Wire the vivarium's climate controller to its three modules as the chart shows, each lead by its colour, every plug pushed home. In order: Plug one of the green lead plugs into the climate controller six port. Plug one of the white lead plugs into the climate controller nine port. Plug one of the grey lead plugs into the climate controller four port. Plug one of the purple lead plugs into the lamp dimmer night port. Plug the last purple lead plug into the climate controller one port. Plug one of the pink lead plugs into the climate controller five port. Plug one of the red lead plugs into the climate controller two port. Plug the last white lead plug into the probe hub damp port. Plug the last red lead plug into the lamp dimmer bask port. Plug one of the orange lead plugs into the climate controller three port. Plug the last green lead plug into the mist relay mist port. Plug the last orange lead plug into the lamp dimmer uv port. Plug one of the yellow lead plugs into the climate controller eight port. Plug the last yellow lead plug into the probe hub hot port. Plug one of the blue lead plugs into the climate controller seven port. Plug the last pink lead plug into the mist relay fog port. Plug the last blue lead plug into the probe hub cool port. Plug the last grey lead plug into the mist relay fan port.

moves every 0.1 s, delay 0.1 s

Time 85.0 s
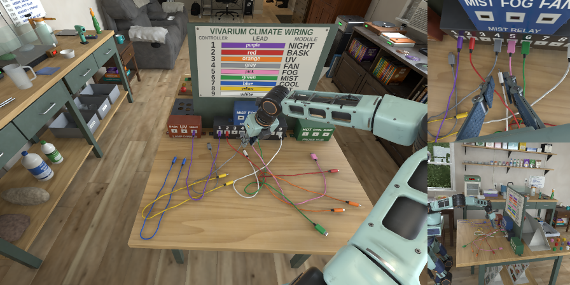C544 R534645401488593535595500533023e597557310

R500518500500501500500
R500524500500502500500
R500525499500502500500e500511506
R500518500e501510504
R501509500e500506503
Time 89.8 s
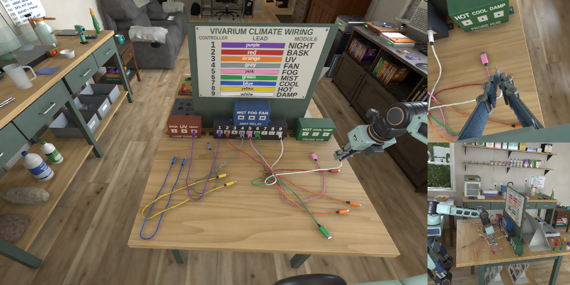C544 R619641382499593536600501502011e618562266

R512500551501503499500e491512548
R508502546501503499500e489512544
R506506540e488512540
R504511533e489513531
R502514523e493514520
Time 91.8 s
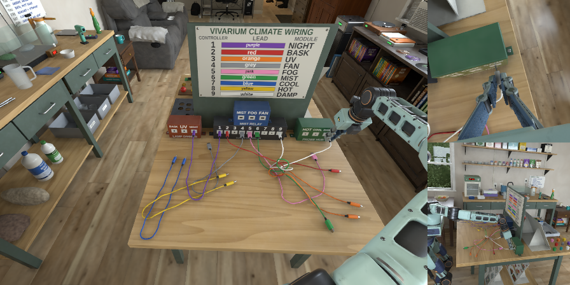C544 R625650414501593537600500497011e610576301

R500500505501500499500
R500500506
R501500508
R501500508
R501500508
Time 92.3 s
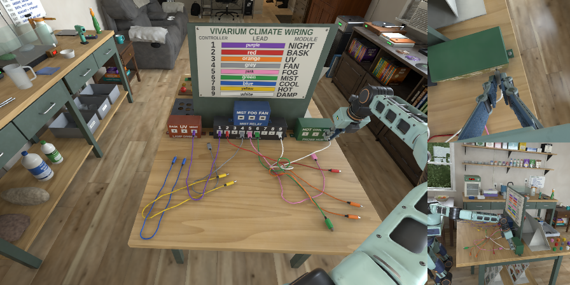C544 R625650416501593536600500498011e609577304

R501500510
R501500512
R500500511
hold
hold
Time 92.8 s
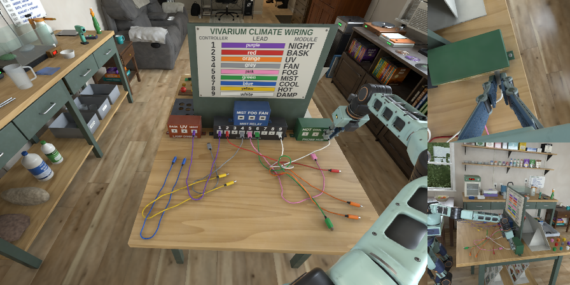C544 R625650418501593536600500497011e607578307

R500499505
R500499503
R500499501
R500499499
R500499499
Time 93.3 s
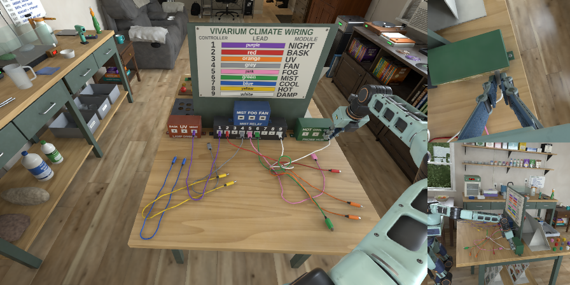C544 R625650417502593537600499497011e608577305

hold
hold
R500499499500500500510
R500499499500500500507
hold
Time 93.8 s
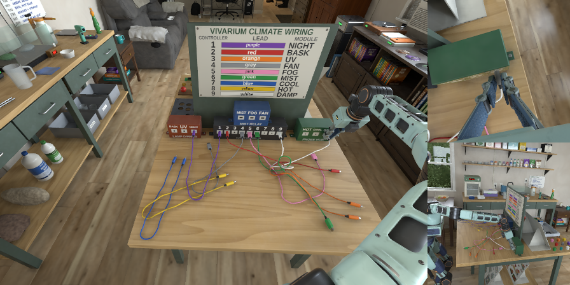C544 R625650417502593537600499497018e608577304

hold
R500497499
R499486493e504494493
R499477486500504500506
R497479478500516500500
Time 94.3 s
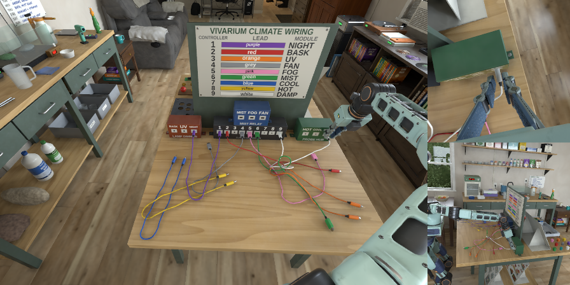C544 R625646415502593537600499496018e609575303

R495486473500528501500
R494495474499533501500e498469485
R495499478499533501500e493474495
R495502481499534501500e489477502
R495502481500535500500e487480507
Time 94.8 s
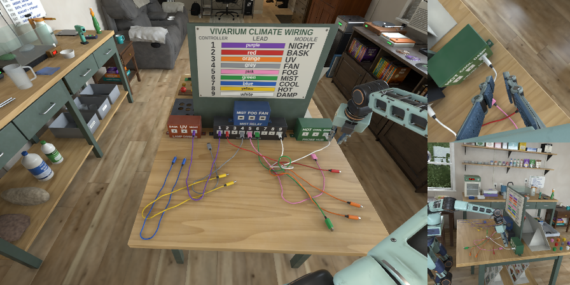C544 R623642402520593532584500446024e609559294

R495502482500535500500e486483510
R495502482499535500500e486487513
R496502482499535500500e487492515
R497502482500535500500e488495515
R497502481500535500500e489497514
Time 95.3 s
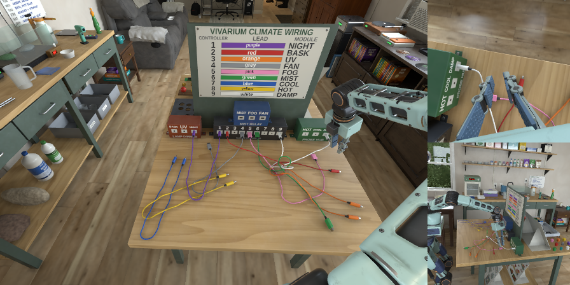C544 R620643392536592513535500406024e602551299

R496502479499533500500
R496504477499528500500
R497504478500521500500
R498504482500512500500
R498503489
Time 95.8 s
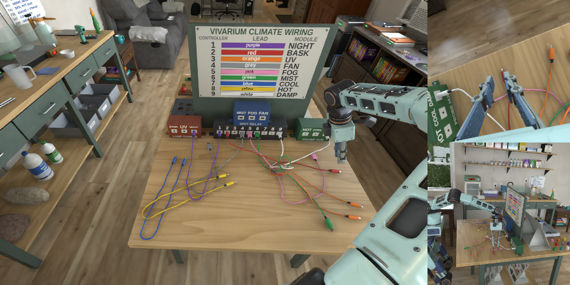C544 R618644381538592495484501401024e598549303

R499503494
hold
hold
hold
hold
R500508501500499501500e504507500
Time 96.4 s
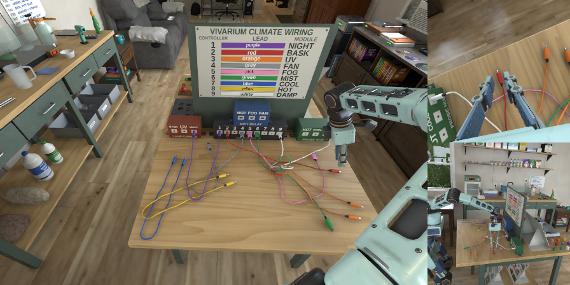C544 R618645379538592494483500401024e598548302

R500518501500497501500e506511501
R500524501500496501500e506512502
R499525501500496500500e505512503
R500523501
R500518501
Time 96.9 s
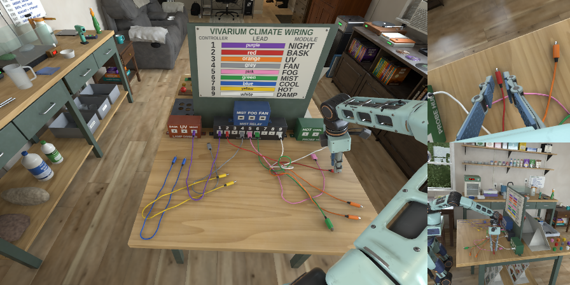C544 R618656379537593495489500401024e601553303

R500512500
R500507500501500501476
hold
R500502500500500500500
hold
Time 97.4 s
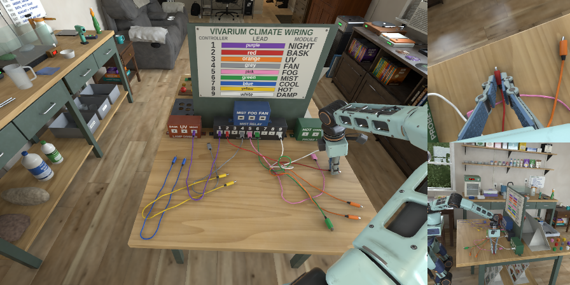C544 R618660379536593496489500401013e601556304

hold
R500501500
R500499500
R500490500
R497478500500499500500
R482469501500495500500e494481493
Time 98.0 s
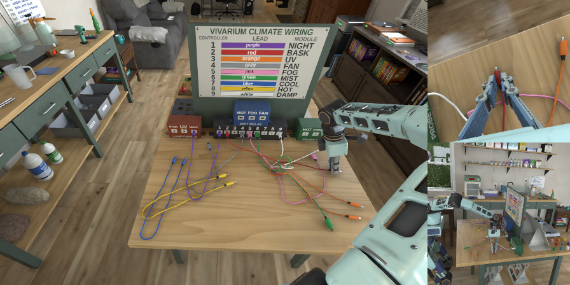C544 R618659379537593496489500401012e601555303

R465467502500489500500e491477493
R451469504499484500500e487475494
R442473504499479500500e485476496
R438478504499476500500e486479497
R436481505500473501500e486482498
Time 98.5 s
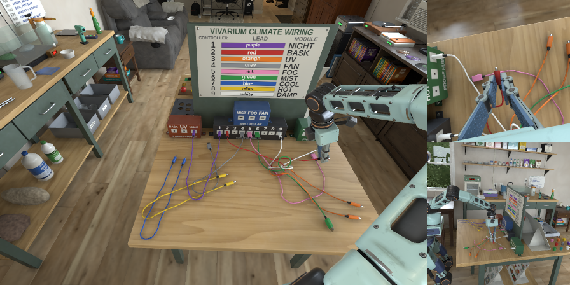C544 R598643381537593505512500401012e595542300

R437486506500472501500e489487499
R436489506500471501500e490492502
R435491507500469501500e491495505
R437492507500469501500e492498507
R437494508500469501500e492501511
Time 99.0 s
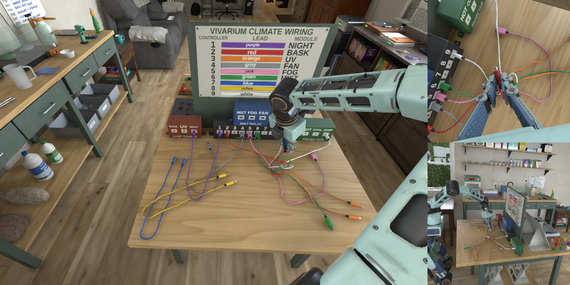C544 R563635384530593523562500421012e589535301

R437496509500470501500e491504515
R436498510500471501500e490507519
R438499510500473501500e488510521
R440500511500475501500e486512524
R444501511501479501500e484512524
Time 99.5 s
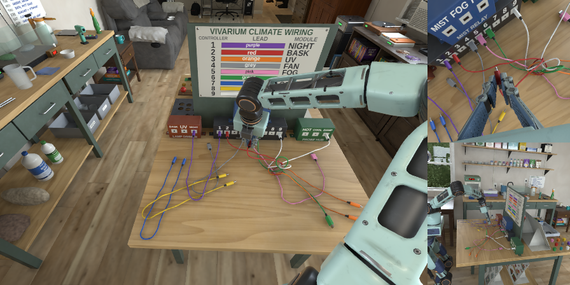C544 R529633388513593535594500466012e582537309

R451502511501483501500e483512523
R458503509500487500500e483511520
R464502508500491501500e483509517
R470501506501495501500e484506514
R477501505501497500500e486504511
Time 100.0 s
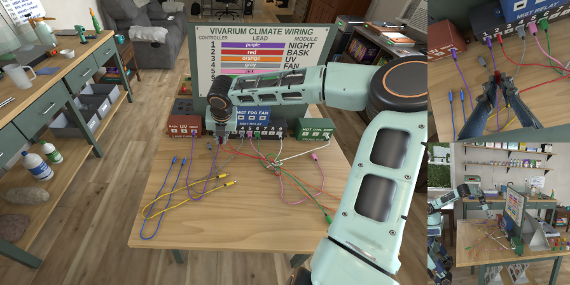C544 R503634393502593537600500495012e573543321

R483501504e488503508
R491500502
R497500500
hold
R500500500
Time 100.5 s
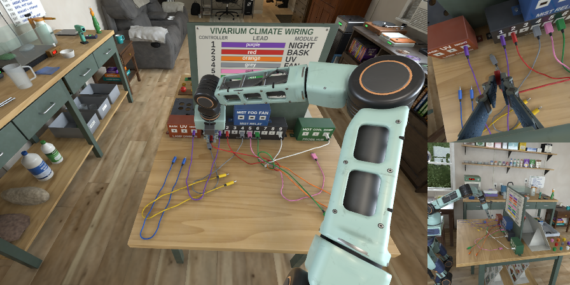C544 R495634395501593538600500497012e567545325

hold
hold
hold
hold
hold
R491501504
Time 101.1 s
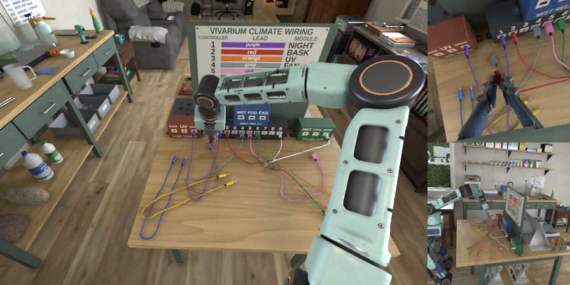C544 R495634395501593538600500497012e567545325

R482502507
R476504509
R475504510e480510514
R474503511
R473503511
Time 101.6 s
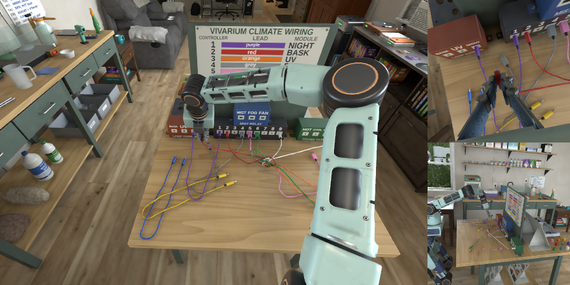C544 R485636399501593537600500497012e560548330

R474503510
R477503509
R482502508
R487502505e490508506
R493501503
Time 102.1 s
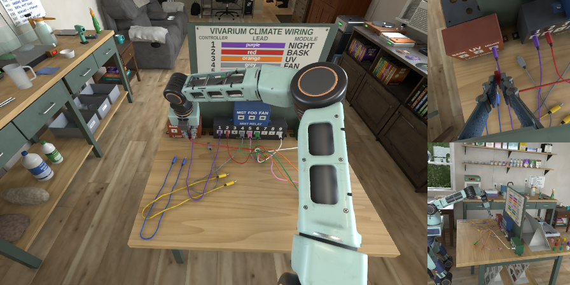C544 R473637404501593537600500497012e548552336

hold
hold
hold
hold
hold
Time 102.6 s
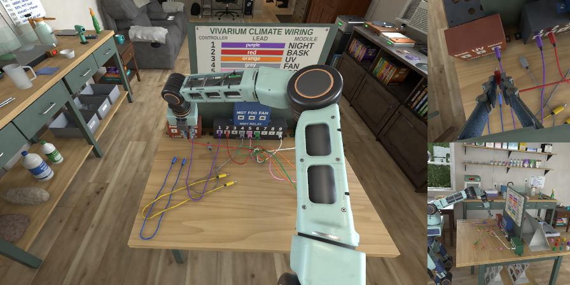C544 R472637404501593538600500497012e547553336

hold
hold
hold
hold
R498500500
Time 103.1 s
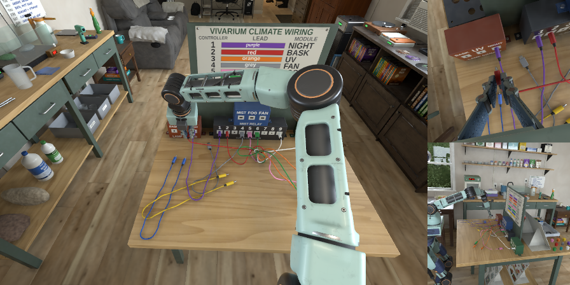C544 R472637404501593538600500497012e547553336

R496501502
R495502503
R495502503
R495502502
R495501502
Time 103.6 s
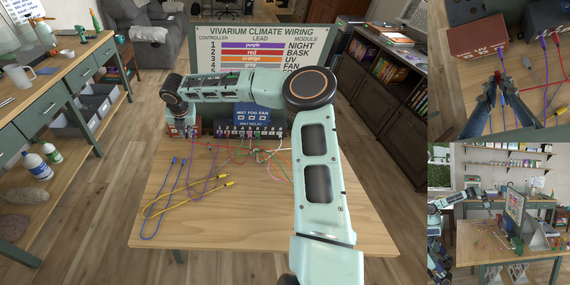C544 R470638406501593537600500497012e545554337

R494501503
R494501503
R495502503
R495501503
R494501502
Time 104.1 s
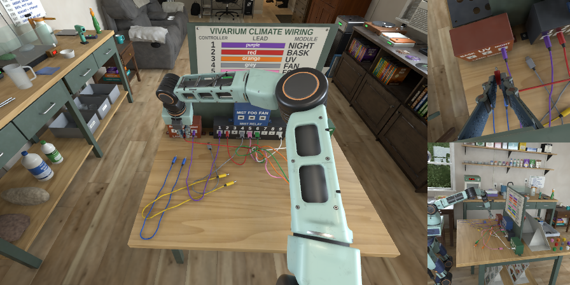C544 R467639407501593537600500497012e542555338

R494502502
R495502503
R496502503
R495502502
R495501503
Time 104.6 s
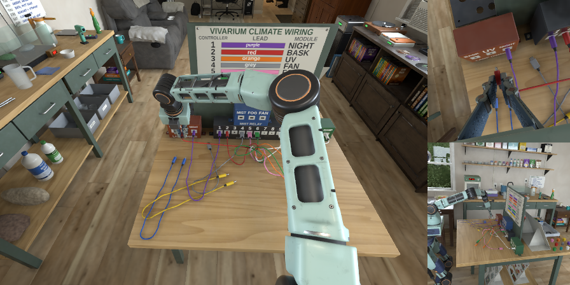C544 R465640408501593537600500497012e539557339

R495501503
R495502503
R494502502
R494501503
R495501503
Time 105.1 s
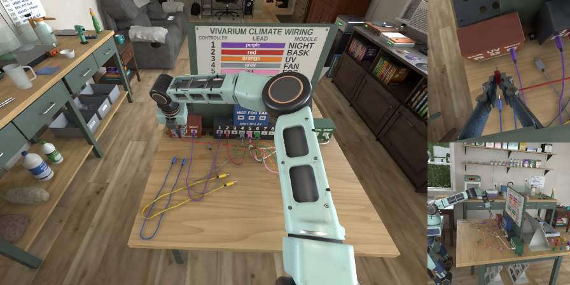C544 R462641410501593537600500497012e536558340

R495501503
R495501502
R494502502
R495502503
R495502503
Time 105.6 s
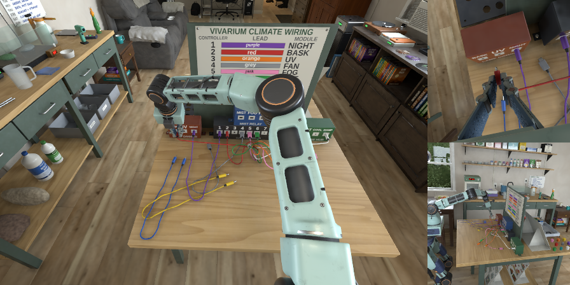C544 R459641411501593537600500497012e533560340

R495501503
R494501502
R495502502e496506502
R495502503
R495502503
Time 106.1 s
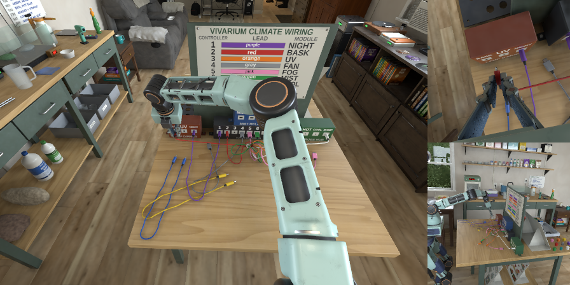C544 R457642412501593537600500497012e530561341

R495502503
R495503503
R495503503
R495503503
R496503503
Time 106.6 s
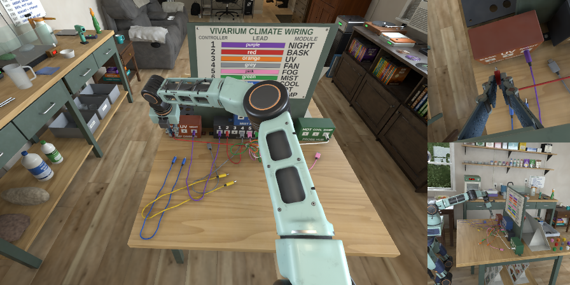C544 R454644414501593537600500497012e527564341

R496503503
R496504503
R497505503
R498505503
R499504503
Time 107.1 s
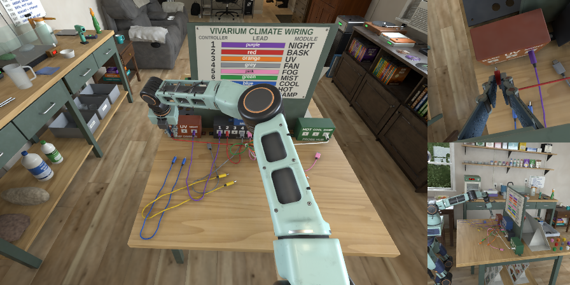C544 R453646416501593537600500497012e525566342

R498504503
R498505502
R498505502
R499505503
R499505503
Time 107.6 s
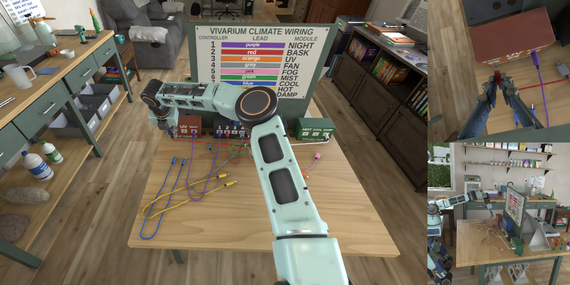C544 R452648417501593537600500497012e524567342

hold
hold
hold
hold
hold
hold
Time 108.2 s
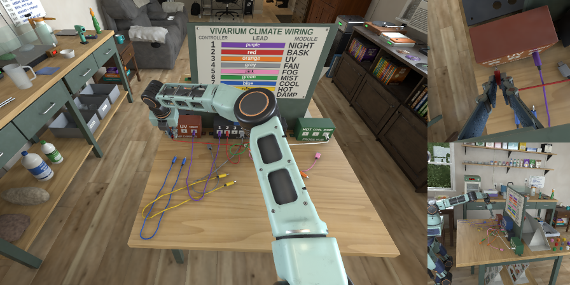C544 R452649418501593538600500497012e523568342

R498500500
R496500499
R494500498
R493499499
R493499499
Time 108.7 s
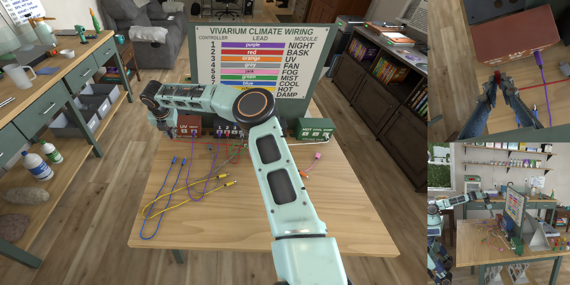C544 R451649417501593537600500497012e522568342

R494499499
R494499498
R493499499
R493500499
R493500499
